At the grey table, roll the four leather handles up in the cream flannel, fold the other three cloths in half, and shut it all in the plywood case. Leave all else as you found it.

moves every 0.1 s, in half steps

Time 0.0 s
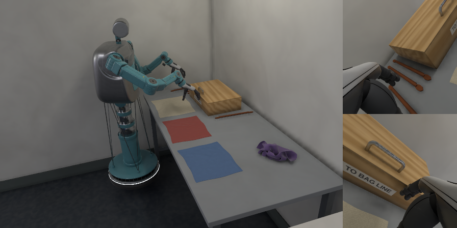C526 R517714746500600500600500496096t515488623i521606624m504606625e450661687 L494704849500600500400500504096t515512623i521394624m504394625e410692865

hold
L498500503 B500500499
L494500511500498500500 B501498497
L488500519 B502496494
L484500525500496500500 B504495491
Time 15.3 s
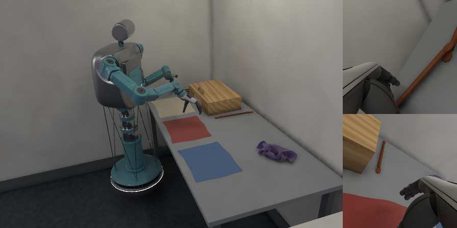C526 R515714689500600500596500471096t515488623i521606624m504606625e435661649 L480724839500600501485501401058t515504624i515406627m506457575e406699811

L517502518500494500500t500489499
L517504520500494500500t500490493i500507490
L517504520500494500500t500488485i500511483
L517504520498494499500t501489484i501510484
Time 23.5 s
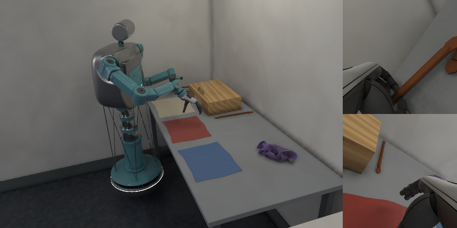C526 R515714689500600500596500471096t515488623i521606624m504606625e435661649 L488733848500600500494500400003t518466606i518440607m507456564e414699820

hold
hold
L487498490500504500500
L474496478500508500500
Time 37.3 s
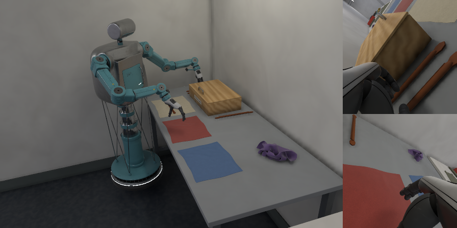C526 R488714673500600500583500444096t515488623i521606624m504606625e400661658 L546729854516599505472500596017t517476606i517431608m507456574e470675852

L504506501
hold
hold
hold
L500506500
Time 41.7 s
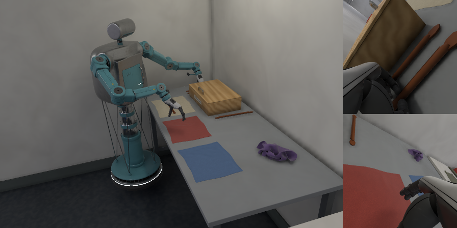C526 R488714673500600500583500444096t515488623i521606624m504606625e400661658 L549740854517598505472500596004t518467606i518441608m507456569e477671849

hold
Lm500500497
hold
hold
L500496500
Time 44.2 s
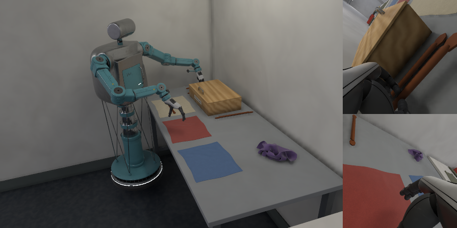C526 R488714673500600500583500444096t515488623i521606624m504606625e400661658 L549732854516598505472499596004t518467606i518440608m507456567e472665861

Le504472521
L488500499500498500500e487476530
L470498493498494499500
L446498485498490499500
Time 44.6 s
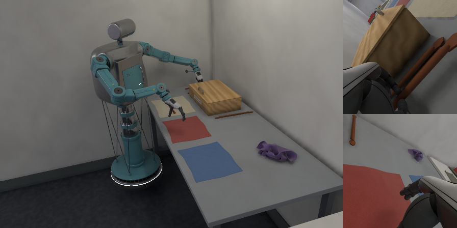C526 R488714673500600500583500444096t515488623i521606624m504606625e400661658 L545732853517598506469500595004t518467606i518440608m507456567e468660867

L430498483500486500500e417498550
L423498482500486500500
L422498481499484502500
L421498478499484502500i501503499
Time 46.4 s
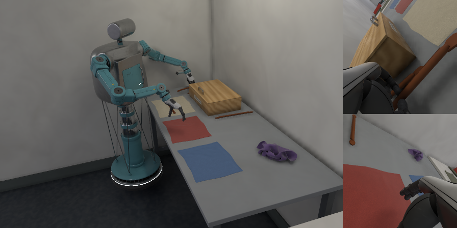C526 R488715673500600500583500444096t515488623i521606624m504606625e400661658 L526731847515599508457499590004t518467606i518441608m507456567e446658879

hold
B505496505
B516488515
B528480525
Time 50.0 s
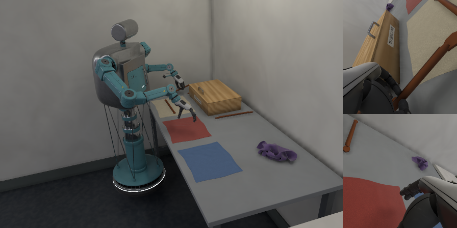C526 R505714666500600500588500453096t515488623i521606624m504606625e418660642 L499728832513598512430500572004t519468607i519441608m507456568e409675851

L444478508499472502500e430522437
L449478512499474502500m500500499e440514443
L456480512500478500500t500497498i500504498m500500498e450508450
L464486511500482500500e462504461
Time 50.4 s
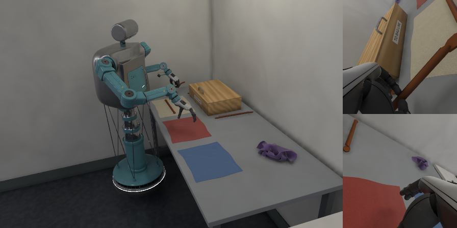C526 R505715666500600500588500453096t515488623i521606624m504606625e418661642 L488723835510598514418500558004t518468607i518441608m507456567e396678838

L477490508500488500500t500498499i500503499e478500476
Lm500500501
L499500502502498501500
hold
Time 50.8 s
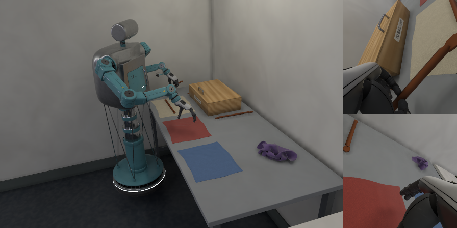C526 R505714666500600500588500453096t515488623i521606624m504606625e418661642 L486722836509598515416500554004t518468607i518441608m507456567e393678835

hold
Le500494507
Le494470535
Le493444562
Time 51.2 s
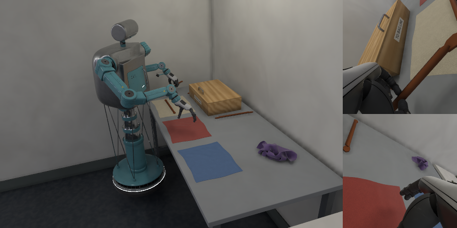C526 R505715666500600500588500453096t515488623i521606624m504606625e418661642 L486722835509598515416500554004t518468607i518441608m507456567e392676838

Le498432573
Le506428572
Le511426568
L500498500e520426563
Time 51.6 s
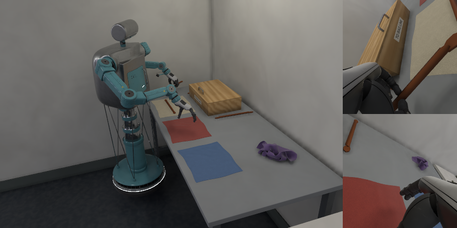C526 R505714666500600500588500453096t515488623i521606624m504606625e418661642 L486722835509598515416499554004t518468607i518441608m507456567e394661853

Le525430556
L501502488498496499500e520464530
L506508469498492499500e505518494
L512512451500486500500
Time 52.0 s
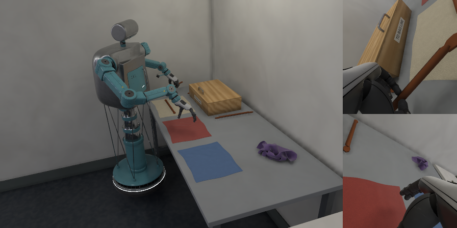C526 R505714666500600500588500453096t515488623i521606624m504606625e418661642 L487723831509598515414500551004t518468607i518441608m507456567e397654859

L514516438500480500500
L516516429500476500500
L515516426500476500500
L511514426500474500500e508576423
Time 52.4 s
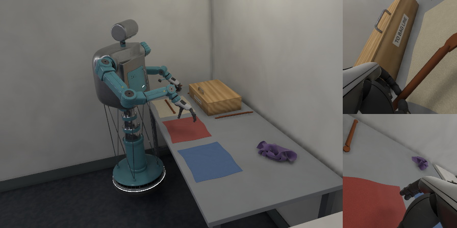C526 R505714666500600500588500453096t515488623i521606624m504606625e418661642 L490727816506599516406500535004t518468607i518441608m507456567e397674844

L506512429500474500500e512558437
L502510431500474500500e514544451
L496508435500472500500e515536456
L492506437500472500500i501504498e516530459
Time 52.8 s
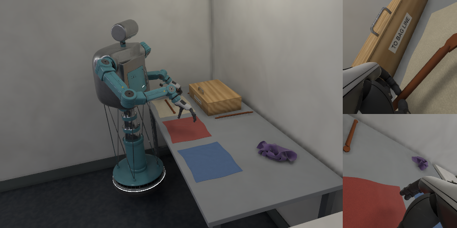C526 R505714666500600500588500453096t515488623i521606624m504606625e418661642 L490729802503599517401500515004t518468607i518441608m507456567e400684832

L490504440500474500500t500497498e519528462
L489504442499474502500m500500499e522526464
L489504442499472502500m500500498e528526463
L489506442500472500500e530526463
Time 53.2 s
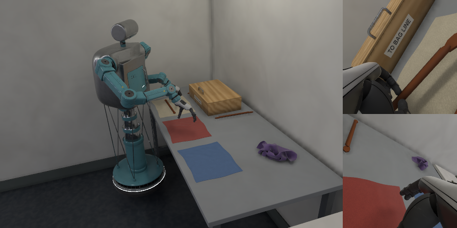C526 R505714666500600500588500453096t515488623i521606624m504606625e418661642 L488730789499599517400500495004t518467607i518441608m507456566e404690824

L487508440500472500500m500499498e533526462
L480512440500476500500e530520467
L469518442502478501500e525514474
L466520455500484500500e522510487
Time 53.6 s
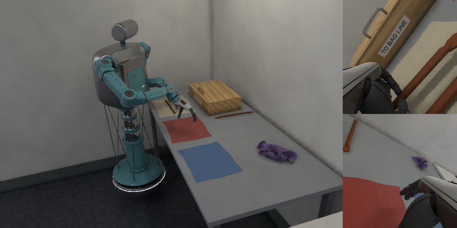C526 R505714666500600500588500453096t515488623i521606624m504606625e418661642 L482733777496599517403500477004t518467607i518441608m507455564e410694817

L473516470499490502500e519506502
L484512485e514502505
Le508500503
L498502499500500500500t500498499m500500501
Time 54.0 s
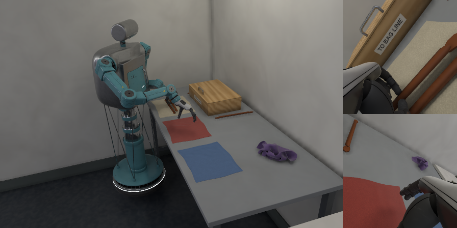C526 R505714666500600500588500453096t515488623i521606624m504606625e418661642 L479735774495599516403500474004t518467607i518441608m507455564e413695818

Li500503498m500501502
hold
Lm500501502
L502500501500498500500e509502504
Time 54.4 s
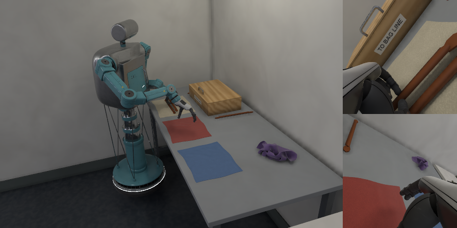C526 R505714666500600500588500453096t515488623i521606624m504606625e418661642 L479735774495599516403500474004t518467607i518441608m507456567e413695818

L503500500e516502505
L503500500
hold
hold
Lt500499499i500502499m500500501
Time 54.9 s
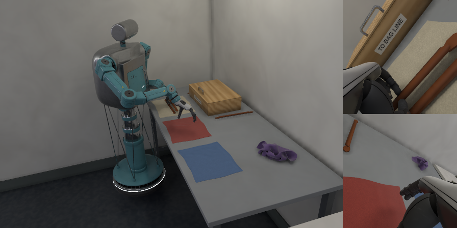C526 R505714666500600500588500453096t515488623i521606624m504606625e418661642 L480735774495599516404500473004t518467607i518441608m507456567e415695819

Lt500499500i500501500m500500501
Lt500501500i500499500m500500499
Lt500502500i500499500m500500499
Lt500503500i500498499
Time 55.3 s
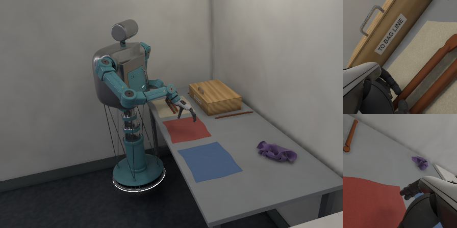C526 R505714666500600500588500453096t515488623i521606624m504606625e418661642 L480735774495599516404500473006t518469607i518440608m507456567e415695819

Lt500503500i500498499
Lt499506500i499493500m500500502
Li499492500m500500504
Lm500500506
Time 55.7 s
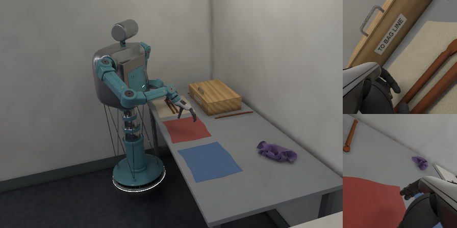C526 R505714666500600500588500453096t515488623i521606624m504606625e418661642 L480735774495599516404500473014t517474607i517434608m507457569e415695819

hold
Lm499500503
hold
Lm500500501
Lm500500501
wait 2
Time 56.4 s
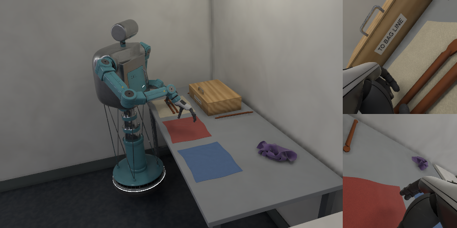C526 R505714666500600500588500453096t515488623i521606624m504606625e418661642 L480735774495599516404500473017t517476607i517431608m506457574e415695819

L503482502
L508462509500504500500
L525456526496512499500
L542460544493518500500
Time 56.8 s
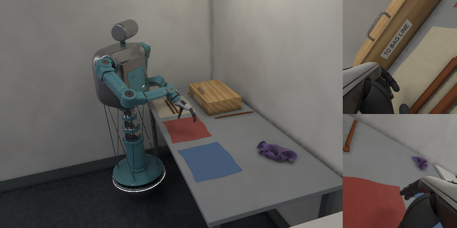C526 R505714666500600500588500453096t515488623i521606624m504606625e418661642 L484728778497599514402500479017t517476607i517431608m506457574e417695821

L550462553491522498500e533478572
L550466553491522498500e534472578
L539472542491518498500
L527482528496512499500
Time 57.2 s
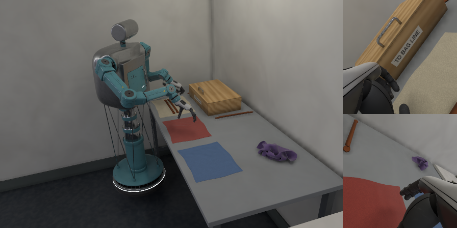C526 R505714666500600500588500453096t515488623i521606624m504606625e418661642 L493721787499600509400499493017t517476607i517431608m506457574e423690836

L513492512498506499500
L505498504
hold
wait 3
L499502502
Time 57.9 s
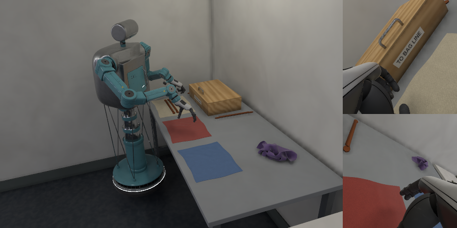C526 R505714666500600500588500453096t515488623i521606624m504606625e418661642 L494721788500600508400500495017t517476607i517431608m506457574e424689838

hold
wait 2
L502500501
L502502507503502502500
L505506516505504506500e501502498
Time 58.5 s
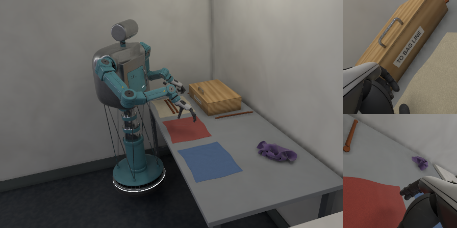C526 R505714666500600500588500453096t515488623i521606624m504606625e418661642 L494721789499600509400499495017t517476607i517431608m506457574e424688838

L508510526509508512500e498504493
L511512536511514516500e499504492
L512512544513518520500e502504494
L512512554512520521500e500504493
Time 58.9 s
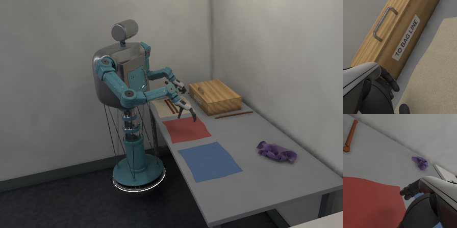C526 R505714666500600500588500453096t515488623i521606624m504606625e418661642 L496723797489598517401488504017t517476607i517431608m506457574e424689837

L512510561509524524500e500504493
L510508567506528525500e502506491
L506504569500532523500e500506490
L503500570494536521500e497506490
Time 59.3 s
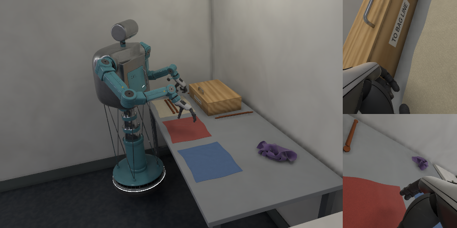C526 R505715666500600500588500453096t515488623i521606624m504606625e418661642 L497725811477594524407471523017t517476607i517431608m506457574e424690835

L500496570488538516500e497504490
L498490566484540508500e497504490
L496486562482540501500e497506490
L494484558482538494500e497504490
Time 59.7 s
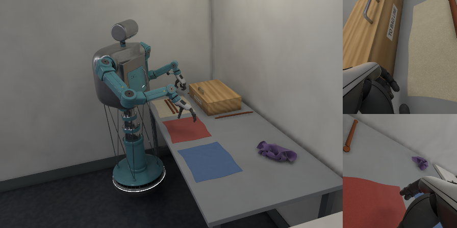C526 R505715666500600500588500453096t515488623i521606624m504606625e418661642 L497723825477595520420469551017t517476607i517431608m506457574e423691833

L495482554481536486500e494504491
L494480548482532481500e494504491
L493480542484528478500e496504492
L494480535488524479500e496502492
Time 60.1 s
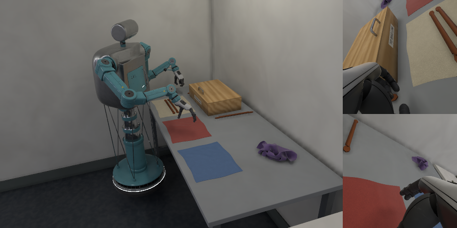C526 R505714666500600500588500453096t515488623i521606624m504606625e418661642 L496719835493599511432488572017t517476607i517431608m506457574e422692831

L496484529492518481500e496500495
L496488522495512484500e497500498
L498492513496508489500e497502498
hold
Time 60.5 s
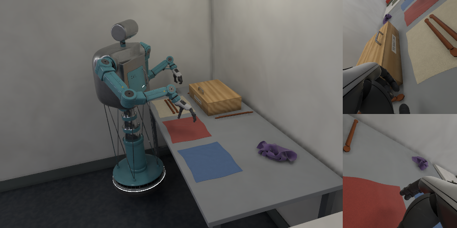C526 R505715666500600500588500453096t515488623i521606624m504606625e418661642 L496716839506600505439500579017t517476607i517431608m506457574e421692831

hold
L500500500500500500500
hold
hold
L520502507501506498500t500503499i500497500e510490523
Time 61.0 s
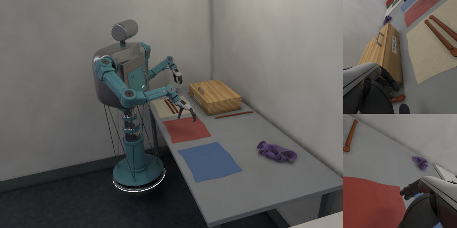C526 R505714666500600500588500453096t515488623i521606624m504606625e418661642 L496716839507600505440500580017t517476607i517431608m506457574e421692831

L542504514502512497500t498509500i499491500e525482544
L564506521504518495500t497514508i498486508e550480547
L578508523503522492500t498515514i498484516
L584508525503524492500t500514516i500488516
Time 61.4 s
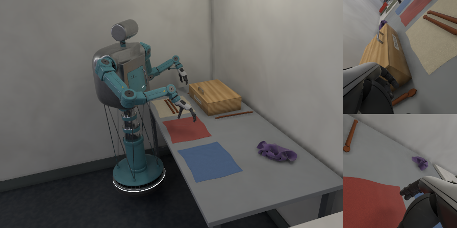C526 R505714666500600500588500453096t515488623i521606624m504606625e418661642 L510718844512599506452501588041t515491617i515413620m506457574e431688840

L582508524503524492500t501508510i500495509
L582508524504524491500t502504504i500497503
L582508524504522491500t501501501
L582512524505520494500t501502500
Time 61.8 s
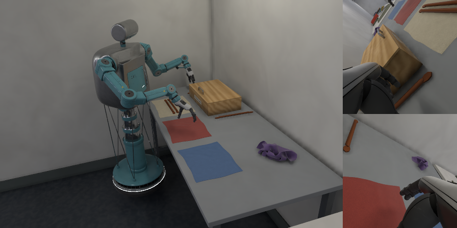C526 R505714666500600500588500453096t515488623i521606624m504606625e418661642 L528720849518598505468501595050t516497624i515408626m506457574e448682845

L582518521504516495500t500502500
L582526517502510497500t499501500
L576532512
L558528509501500498500
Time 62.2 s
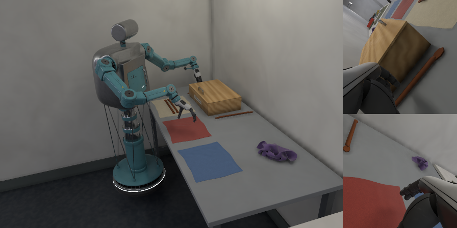C526 R505715666500600500588500453096t515488623i521606624m504606625e418661642 L545725853520598505474500597051t516498624i515408626m506457574e468672845

L538520506
L519510502
hold
L500502500
hold
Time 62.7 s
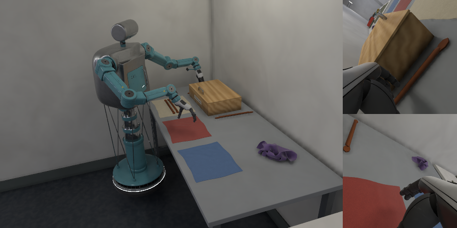C526 R505714666500600500588500453096t515488623i521606624m504606625e418661642 L548727853520598506474500597051t515498624i515408626m506457574e475668844

hold
L500502497
L498504493
L497504490
L498504489
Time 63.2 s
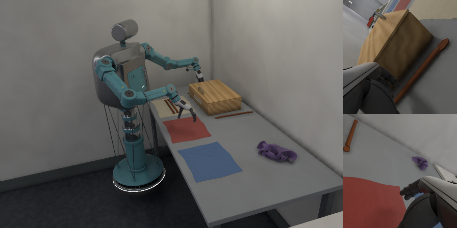C526 R505714666500600500588500453096t515488623i521606624m504606625e418661642 L548728852520598506474500597051t515498624i515408626m506457574e474669843

L498504489
L497506490
L497506490
L497508490
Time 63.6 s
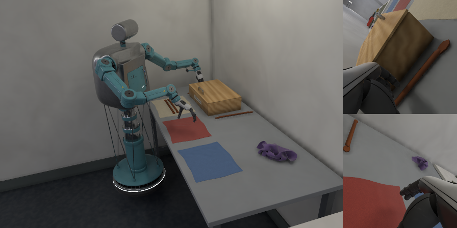C526 R505714666500600500588500453096t515488623i521606624m504606625e418661642 L548729850520598506474500597051t515498624i515408626m506457574e472671843

L499508492
L499508494
L501510496
L500512497
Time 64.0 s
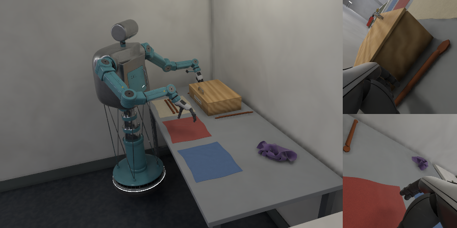C526 R505714666500600500588500453096t515488623i521606624m504606625e418661642 L547731848520598506474500597051t515498624i515408626m506457574e472672842

L500512497
L501512498
L500512500
L499510502
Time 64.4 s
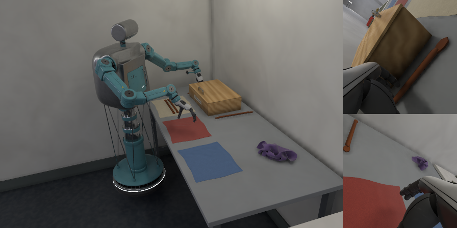C526 R505714666500600500588500453096t515488623i521606624m504606625e418661642 L547733848520598505474500597051t515498624i515408626m506457574e473672841

L500508500
L500506500
hold
hold
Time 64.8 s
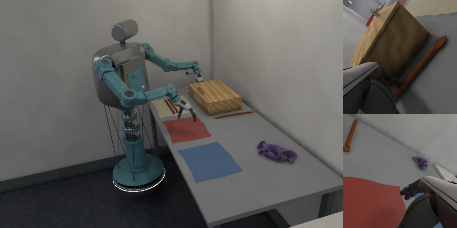C526 R505714666500600500588500453096t515488623i521606624m504606625e418661642 L547735848520598506474500597051t515498624i515408626m506457574e473672841

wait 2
L500500503
L498500506
L497500510
L496500515
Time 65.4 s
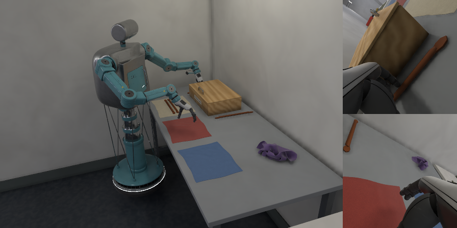C526 R505714666500600500588500453096t515488623i521606624m504606625e418661642 L547735850520598505474500597051t515498624i515408626m506457574e473672841

L496500515
L496500515
L496500515
L498500513
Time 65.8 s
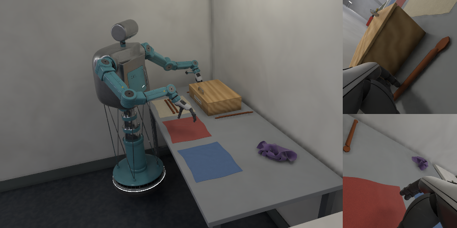C526 R505714666500600500588500453096t515488623i521606624m504606625e418661642 L546735853520598505474500597051t515498624i515408626m506457574e474670842

L497500510
L497500508
hold
hold
hold
